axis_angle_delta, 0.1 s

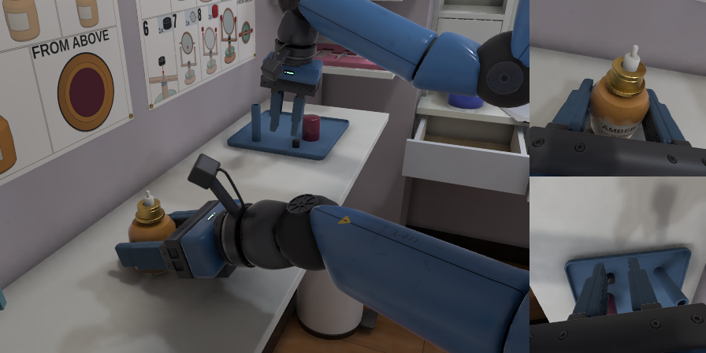R 551 -241 64, 14 -5 -99, 96 26 13, 27. L 546 126 32, 95 11 -29, 12 -99 0, 59. Base. Camera 173 467 358, 46 -77 -45, -86 -51 -1

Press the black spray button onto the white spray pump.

right position: 0.0 -3.2 -1.4; rotation: -0.39 0.56 0.73 6.4
left position: 0.0 0.0 0.0; rotation: 0.32 0.33 0.89 0.1; gripper: 4.9
base: 0.0 0.0 0.0
